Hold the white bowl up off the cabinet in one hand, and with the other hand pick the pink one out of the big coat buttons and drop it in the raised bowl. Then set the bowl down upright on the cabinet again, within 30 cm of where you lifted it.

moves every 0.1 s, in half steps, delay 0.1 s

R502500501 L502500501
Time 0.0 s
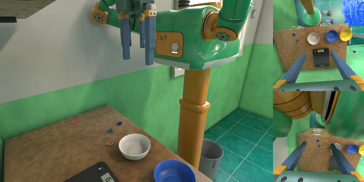C521 R499516419501600499561499421080e462482443 L500517345501600500562500421080e549467336

R502500497498500499500
R503498480492500494500
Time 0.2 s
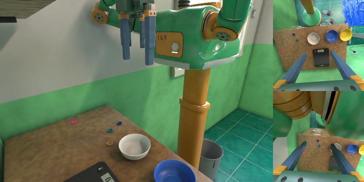C521 R499516418502600499561498421080e461482443 L500517345501600501562500421080e549467336

R503494454486500486500
R498490422475500477500
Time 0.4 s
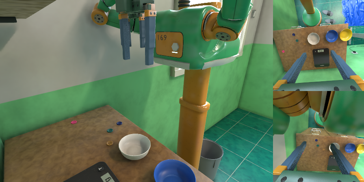C521 R499516412508599493561489422080e461484442 L500517346501600500562500421080e549467336

R483488392465504473500
R457492371457510474500
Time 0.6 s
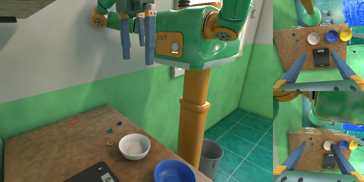C521 R496514400518596480558473423080e460489441 L500517345500600500562500421080e549467336

R418504361455518480500
R378526368459528488500e498574503
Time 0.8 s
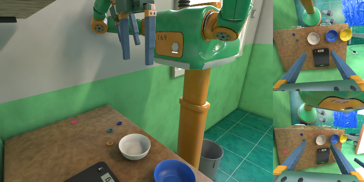C521 R490515389523592468552461424080e459495440 L500517345500600500562500421080e549467336

R338562392467536500500e502580504 L503500502
R313608434482540514500e508586509
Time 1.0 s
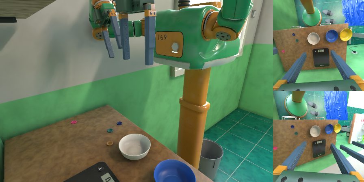C521 R473520377522587456542451424080e460503440 L500517345500600500562500421080e549467336

R305650486501540524500e514586514
R320678541522534530500e519578515
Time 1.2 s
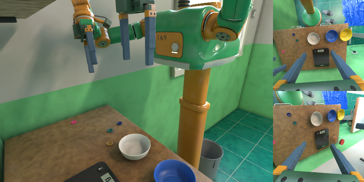C521 R453535373511588453534453419080e461512441 L500517345500600500562500421080e549467336

R348690589538526530500e524570519
R386682621547516527500e525562517
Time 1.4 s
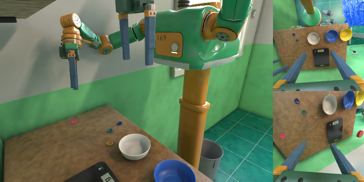C521 R433560385497595468530470409080e463519443 L500517345500600500562500421080e549467336

R425656630548508523500e525552517
R455620618543502516500e520540513
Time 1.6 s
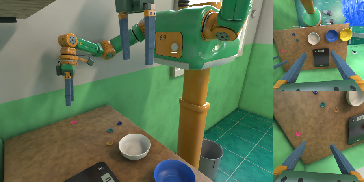C521 R428572395491598480530484406080e466525445 L500517346500600500562500421080e549467336

R478578589533498510500e514524508
R492540552521498506500e509512502
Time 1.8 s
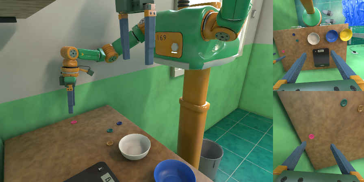C521 R425581404488599492531496405080e467528447 L500517346501600500562500421080e549467336

R498514522
hold
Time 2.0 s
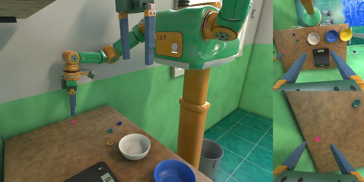C521 R424583407487599495531500405080e468528447 L500517346501600500562500421080e549467336

hold
hold
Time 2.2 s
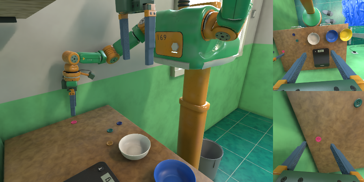C521 R424583407487599496531500405080e468528447 L500517346501600501562500421080e549467336

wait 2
R504498501
R507498501
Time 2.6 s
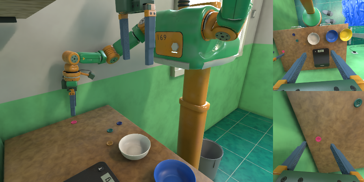C521 R424583407487599496531500405080e468528447 L500517346501600500562500421080e549467336

hold
hold
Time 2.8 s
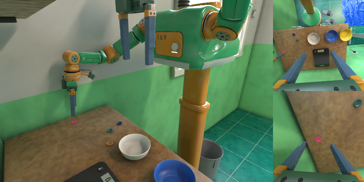C521 R424583407487599496531500405080e468528447 L500517346501600501562500421080e549467336

hold
R502498501500500500467 L504524501502498501460
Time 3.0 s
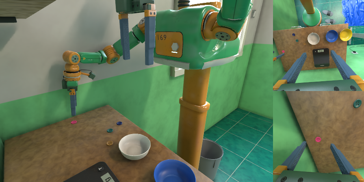C521 R424583407487599496531500405080e468528447 L500517346501600500562500421080e549467336

L507550501503496505460
L512578502505494507464
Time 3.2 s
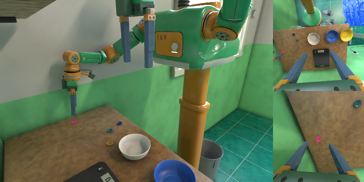C521 R424583407487599496531500405047e468528447 L501524346499600502563502423042e551469334

L514596501507492508500
L516606502509492507500
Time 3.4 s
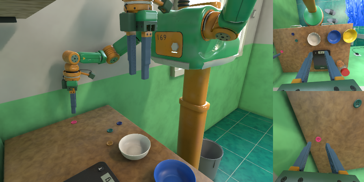C521 R424583407487599496531500405047e468528447 L502532346497600503565505424038e553473330

L516608502509492507500e518544474
L513608503508490509500
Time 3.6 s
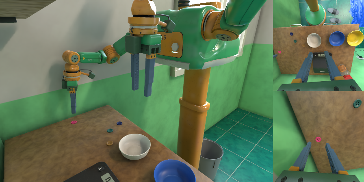C521 R424583407487599496531500405047e468528447 L503544346494600507567509426038e555478327

L513606503507490508500
L513606503507492508500
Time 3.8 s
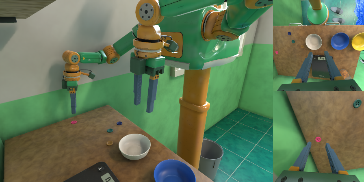C521 R424583407487599496531500405047e468528447 L504558346491599510570513430038e556483325

L513606503507492508500
L512606502507494508500
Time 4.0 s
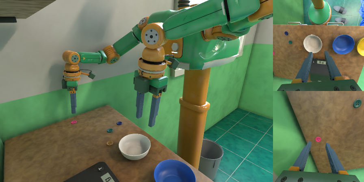C521 R424583407487599496531500405047e468528447 L505567347488599511571516432038e557489324

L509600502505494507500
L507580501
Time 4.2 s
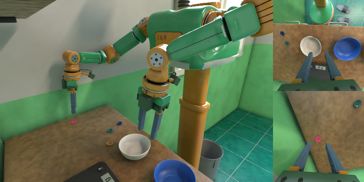C521 R424583407487599496531500405047e468528447 L506578347486598513572519433038e557495323

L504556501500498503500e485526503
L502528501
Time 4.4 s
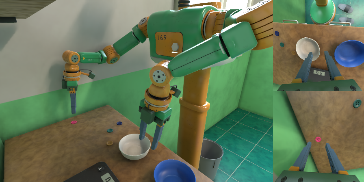C521 R424583407487599496531500405047e468528447 L507585347485598514572520434038e556498323

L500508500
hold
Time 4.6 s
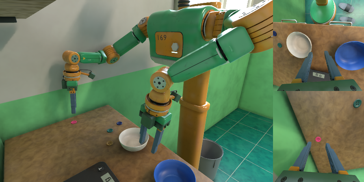C521 R424583407487599496531500405047e468528447 L507586347485598513572520434038e555498323

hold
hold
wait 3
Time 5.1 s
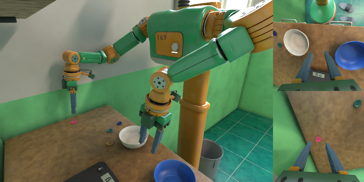C521 R424583407487599496531500405047e468528447 L507586347485598513572520434038e555498323

R500510500500506500500 L504492518
R498524499500512500500 L500490538
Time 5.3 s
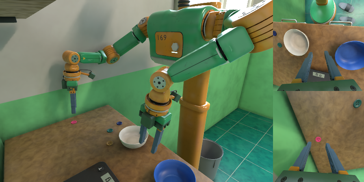C521 R424584407487599496529500404047e468529447 L507585348485598513572520434038e555498323

R494540498500518500500 L495504557
R491550498499522502500 L495524565501500498500
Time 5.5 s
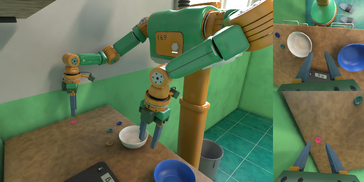C521 R423588407487599497523500403047e468529445 L506585353485598513572520434038e552498324

R491554498499518502500 L495540552
R493548499499512502500 L495548529
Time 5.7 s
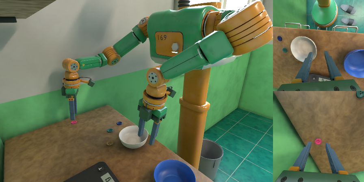C521 R422594406486599498516500401047e469530442 L505589359486598513572519434038e547501326

R497534498500506500500 L496540512
R501522498 L499526504
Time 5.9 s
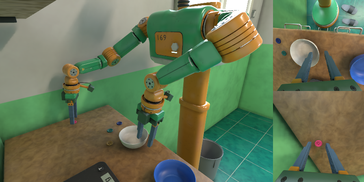C521 R421598406487599498514500401047e469530439 L504594360486598513573519434038e545505327

R503510500 L502512501
L504504501
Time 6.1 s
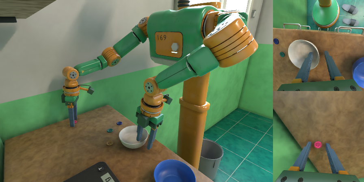C521 R421599406486599498514500401047e469529438 L504595361486598513572520434038e545506328

hold
hold
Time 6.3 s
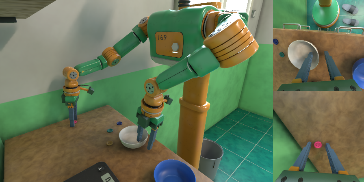C521 R421599406486599498514500401047e469529438 L505595361486598513572520434038e545506328

L500500500500500500462
hold
